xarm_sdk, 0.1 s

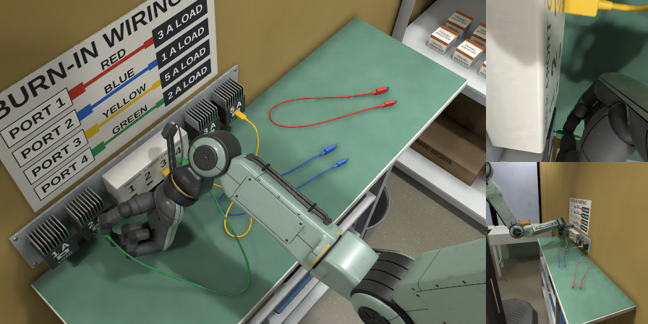R 592 -363 83, 99 12 -11, -13 14 -98, 0, tips 21 45 129, 25 65 132, 8 55 76, -13 52 67. Base. Camera 443 101 928, -12 -55 -82, -98 21 0
arm.set_servo_cartesian([591.8, -362.8, 83.3, -96.5, 8.6, -84.0])
arm.set_gripper_position(0)
arm.move_thumb(20.8, 44.9, 128.7)
arm.move_index(24.6, 65.1, 131.9)
arm.move_middle(8.3, 54.6, 75.6)
arm.move_ring(-13.5, 52.1, 67.4)
base.move(0.0, 0.0, 0.0)

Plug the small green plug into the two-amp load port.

arm.set_servo_cartesian([594.6, -367.0, 84.0, -96.5, 8.6, -84.0])
arm.move_thumb(25.9, 66.9, 115.7)
arm.move_index(29.7, 43.0, 116.8)
arm.move_middle(8.3, 54.6, 75.7)
arm.move_ring(-13.4, 52.1, 67.5)
base.move(0.2, 0.0, 0.0)
